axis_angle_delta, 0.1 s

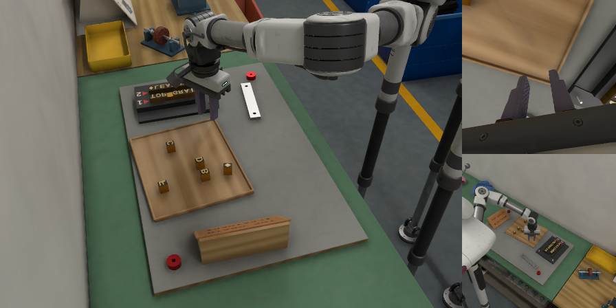R 661 -103 75, 1 -1 -100, 60 -80 1, 28. Base. Camera 822 780 772, -17 -71 -68, -96 26 -3

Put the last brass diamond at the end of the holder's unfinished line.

position: -0.2 6.0 0.0; rotation: 0.00 0.04 1.00 12.5
